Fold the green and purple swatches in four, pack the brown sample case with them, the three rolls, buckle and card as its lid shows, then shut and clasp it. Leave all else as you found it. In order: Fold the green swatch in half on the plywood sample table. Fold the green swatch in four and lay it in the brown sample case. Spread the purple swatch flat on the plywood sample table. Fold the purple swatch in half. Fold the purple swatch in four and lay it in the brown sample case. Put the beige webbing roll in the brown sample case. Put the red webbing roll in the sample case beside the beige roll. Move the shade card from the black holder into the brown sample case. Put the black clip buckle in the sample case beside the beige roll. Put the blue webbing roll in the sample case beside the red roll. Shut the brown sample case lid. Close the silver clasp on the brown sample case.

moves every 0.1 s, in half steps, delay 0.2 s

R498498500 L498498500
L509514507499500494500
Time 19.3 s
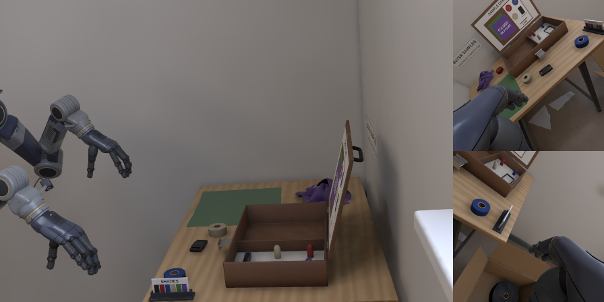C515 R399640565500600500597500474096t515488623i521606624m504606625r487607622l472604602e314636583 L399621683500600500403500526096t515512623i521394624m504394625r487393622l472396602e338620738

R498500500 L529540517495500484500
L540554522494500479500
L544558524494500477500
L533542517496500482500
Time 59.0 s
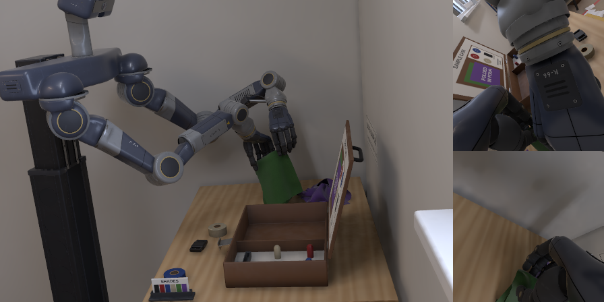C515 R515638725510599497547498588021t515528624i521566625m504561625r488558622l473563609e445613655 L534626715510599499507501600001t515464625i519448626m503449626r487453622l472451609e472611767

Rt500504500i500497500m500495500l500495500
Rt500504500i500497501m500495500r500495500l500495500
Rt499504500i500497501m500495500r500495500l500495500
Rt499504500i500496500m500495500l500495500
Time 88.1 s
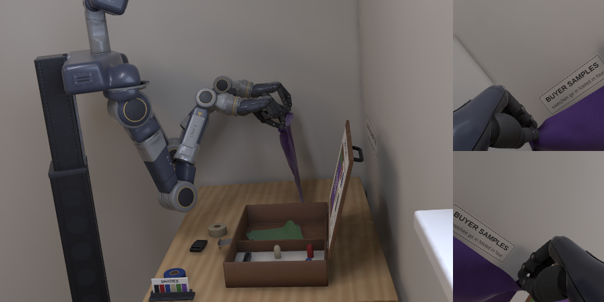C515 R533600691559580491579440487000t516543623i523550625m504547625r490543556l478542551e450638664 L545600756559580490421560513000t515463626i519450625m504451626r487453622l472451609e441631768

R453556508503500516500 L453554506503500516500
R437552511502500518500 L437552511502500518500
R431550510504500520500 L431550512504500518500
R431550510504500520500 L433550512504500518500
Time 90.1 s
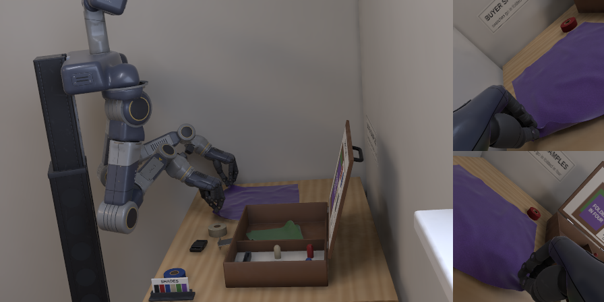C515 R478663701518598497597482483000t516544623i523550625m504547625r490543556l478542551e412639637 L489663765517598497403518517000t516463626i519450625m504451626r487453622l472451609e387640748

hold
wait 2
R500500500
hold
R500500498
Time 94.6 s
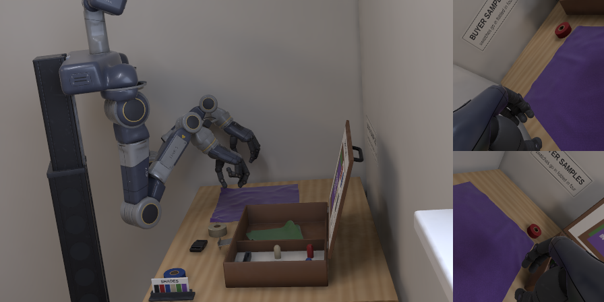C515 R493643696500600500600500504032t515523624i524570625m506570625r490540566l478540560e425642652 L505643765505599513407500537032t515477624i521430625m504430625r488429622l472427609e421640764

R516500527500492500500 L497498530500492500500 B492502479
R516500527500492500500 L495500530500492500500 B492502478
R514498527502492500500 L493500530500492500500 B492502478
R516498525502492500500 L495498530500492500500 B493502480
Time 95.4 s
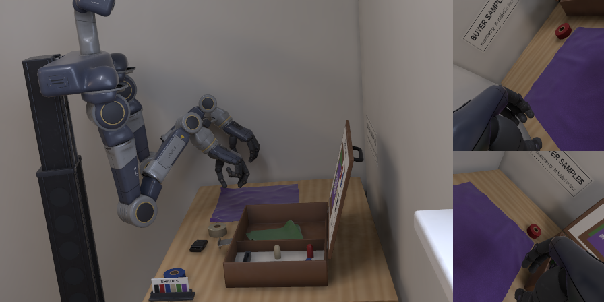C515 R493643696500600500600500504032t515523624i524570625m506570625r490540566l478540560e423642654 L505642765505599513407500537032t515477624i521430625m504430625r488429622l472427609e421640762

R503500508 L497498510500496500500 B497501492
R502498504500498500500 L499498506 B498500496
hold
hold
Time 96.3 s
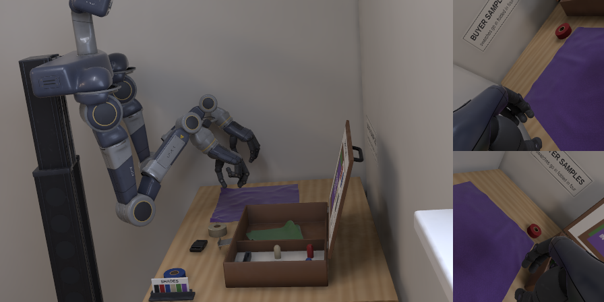C515 R493643696500600500600500504032t515523624i524570625m506570625r490540566l478540560e422641654 L505642765505599513407500537032t515477624i521430625m504430625r488429622l472427609e421640761

R565584493500520500500 L544584504484460505500
R559582495500518498500 L540582503484462503500
R536574497502512498500 L526574502490474501500
R514562497 L508564499496488500500
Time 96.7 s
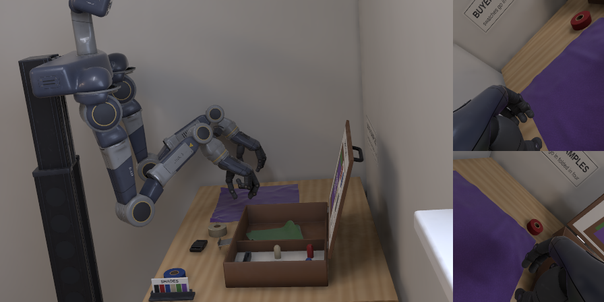C515 R503657695499600499600501493032t515523624i524570625m506570625r490540566l478540560e422641654 L512657766500600503401500514032t515477624i521430625m504430625r488429622l472427609e419641760

R502544498 L500544500
R498528498500500498500 L498528500
R498514500 L500512500
hold
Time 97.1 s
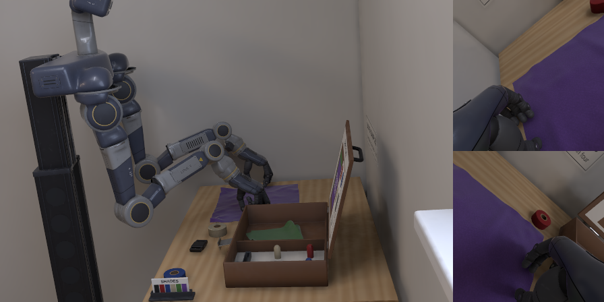C515 R507668695499600500599501489032t515523624i524570625m506570625r490540566l478540560e420641653 L515668766499600500400499505032t515477624i521430625m504430625r488429622l472427609e416641759

Li501499500
hold
Rt500504500i500496500m500496500 Lt500496500i500503500m500504500r500504500l500504500
Rt500505500 Lt500495500i500504500m500505500r500505500l500505500
Ri500495500m500495500 Li500504500m500505500r500505500l500505500
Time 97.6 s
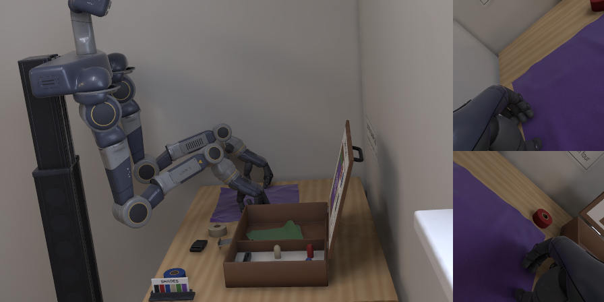C515 R507669695500600501599500489032t515523624i524570625m506570625r490540566l478540560e420641653 L515669766500600500400500505032t515477624i521430625m504430625r488429622l472427609e416641759

Rt500505500i500495500m500495500 Lt500495500i500504500m500505500r500505500l500505500
Rt500505500i500495500m500495500 Lt500494500i500504500m500505500r500505500l500505500
Rt500505500i500495500m500495500 Li500504500m500505500r500505500l500506500
Rt500506500i500495500m500495500 Lt500493500i500505500m500505500r500505500l500506500
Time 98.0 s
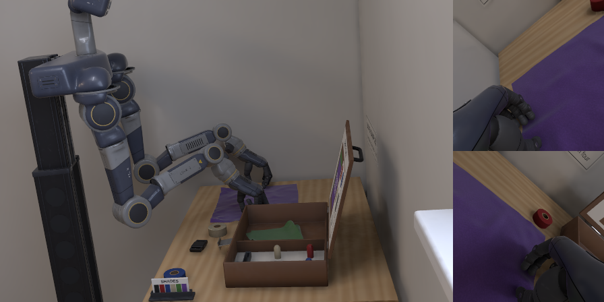C515 R507669695500600501599500489024t515526625i524565625m506565625r490540566l478540560e420641653 L515669766500600500400500505025t515475625i521435625m504436625r488435622l472433609e416641759

Rt500506500i500495500m500495500 Lt500499499i500505500m500505500r500505500l500506500
Rt500506500i500495500m500495500 Li500505500m500505500r500505500l501506500
Rt500507500i500494500m500495500 Li500505500m500505500r500505500l501506500
Rt500507499i500494500m500495500 Li500505500m500505500r500505500l500506500
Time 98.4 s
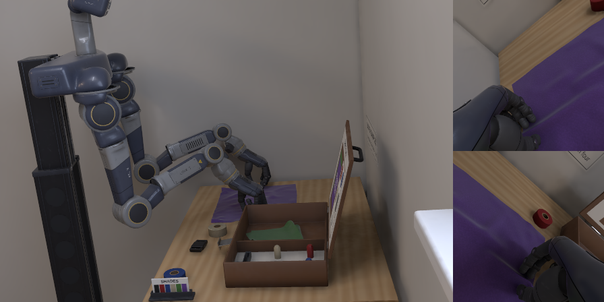C515 R507669695500600501599500489014t515530625i524559626m506558625r490540566l478540560e420641653 L515669766500600500400500505016t515471625i521440625m504442625r488441622l472440609e416641759

Rt501508499i500494500m500495500 Li500505500m500505500r500505500l500506500
Rt501508499i500494499m500495500 Li500505500m500505500r500505500l500505500
Ri500494499m500495500 Li500505500m500505500r500505500
Ri499496499m500498499 Li500505499r500504500
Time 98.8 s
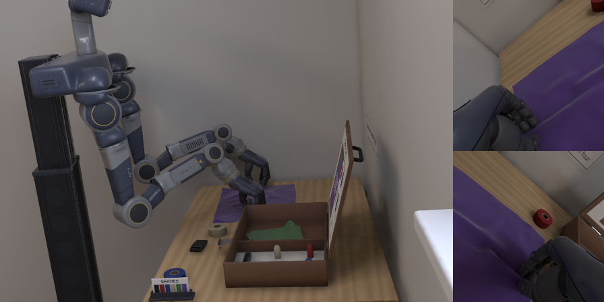C515 R507669695500600501599500489000t515536625i524552626m506552626r490540566l478540560e420641653 L515669766501600500400501505009t515472624i521447625m504449625r488448622l472449610e416641759

Rt501514495i497492497m499494496r500500498l501500498 Lt501494499i500502499m500500499
Rt502523491i496489495m499490494r500500497 Lt501487498i499505498m500501499
Rt503525490i496487494m499488494l501500497 Lt502480495i499507497m500503498
Rt503524491i496488495r500500497 Lt502481494i499508496
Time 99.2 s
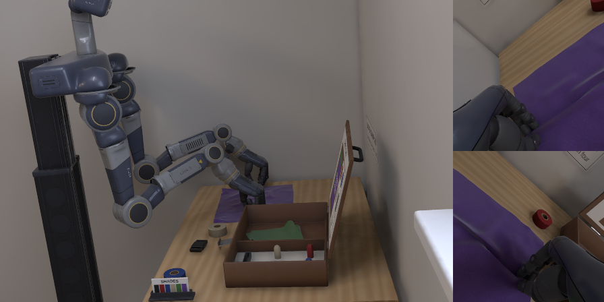C515 R507669695500600501599500489000t515537625i525550626m506551626r490540566l478540559e420641653 L515669766500600500400500505003t515471624i521452625m504453625r488453622l472451610e416641759

Rr500500497l501500498 Lt502481494i499509496m501506498
R498500498r500500497l500500498 L498500500
R498470498r500500497l500500498 L498470500
R498436500l500500498 L498434500t502481494i500511496
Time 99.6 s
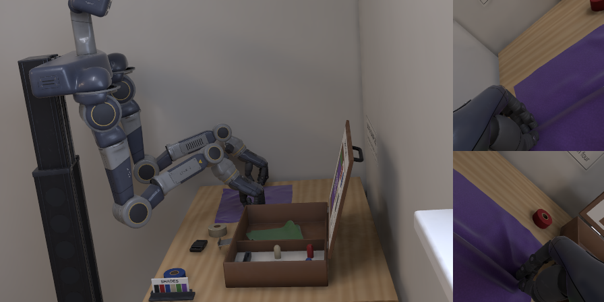C515 R507669695500600501599500489000t515538625i525548625m509550626r490540562l479540556e420641653 L515669766500600500400500505000t515466623i520452624m504453625r488453622l472451609e416641759

R498414500r500501497l500501498 L498412498m500507497
R498408500l500501498 L496410498t502481493
R498408500l500501498 L498410500t502480493i497511495
R498412500r500501498l500501498 L500410500
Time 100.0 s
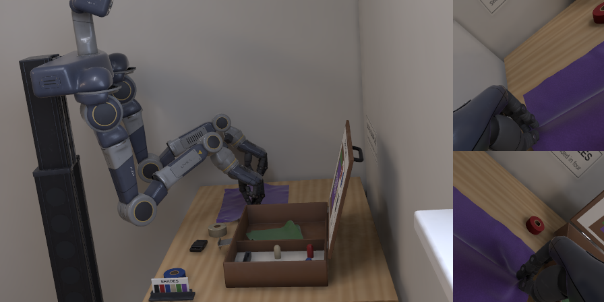C515 R507658695500600500599500489000t515538625i525548625m508550626r490540559l479540554e424641655 L515658766500600500400500505000t515466624i523453625m504452626r488453622l472451609e420640760

R498412500 L500410498t502479493
R498418500r499501499 L498418498i494509496
R498448498r499502499 L496448500
R498482498
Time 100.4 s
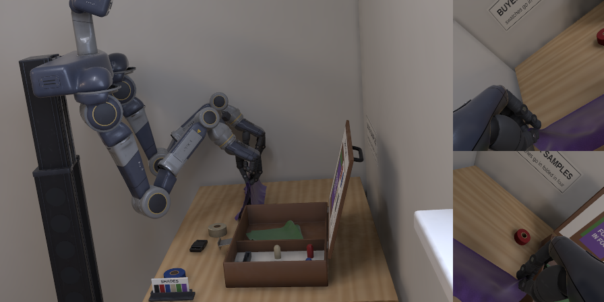C515 R507638695500600500599500489000t515538625i525548625m508550626r490541556l478541551e434637660 L515638766500600500400500505000t516464624i526454624m503455625r488453622l472451609e431637762

L498498500i498512495m502505497
hold
hold
Li495510495
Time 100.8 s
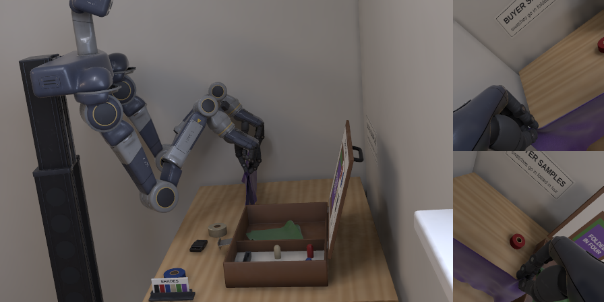C515 R507632695500600500599500489000t515538625i525548625m508550626r490543556l478542551e439635662 L515632766500600500400500505000t514463624i522452625m503453626r488453622l472451609e435635763

R496500498 L496498498
R496498498
Li497512495
hold
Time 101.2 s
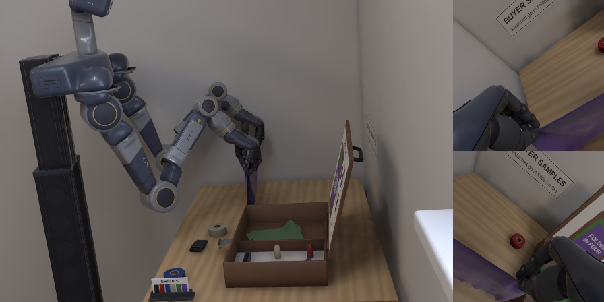C515 R507632695500600500599500489000t515538625i525548625m508550626r490543556l478542551e438635662 L515632766500600500400500505000t514462624i523451625m504452626r488453622l472451609e435635763

hold
hold
hold
hold
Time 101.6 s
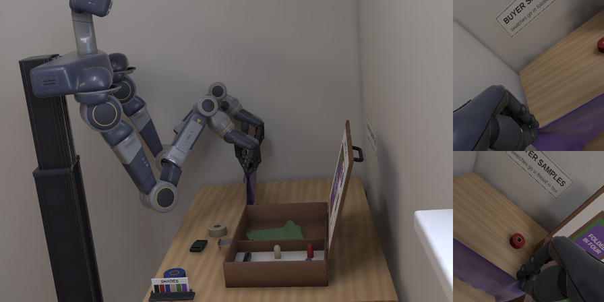C515 R507632695500600500599500489000t515538625i525548625m508550626r490543556l478542551e438635662 L515632766500600500400500505000t514462624i522452625m504452627r488453622l472451609e435635763

hold
hold
hold
hold
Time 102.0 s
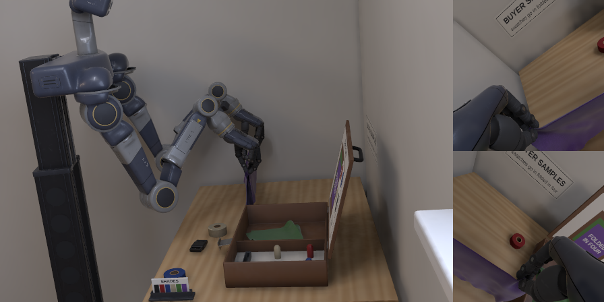C515 R507632695500600500599500489000t515538625i525548625m508550626r490543556l478542551e438635662 L515632766500600500400500505000t514462624i522452625m504452627r488453622l472451609e435635763

hold
hold
R461500505500504500500 L472498504506504499500
R429502510500508500500 L449500508510510499500
R435508510498508498500 L455508506508512499500
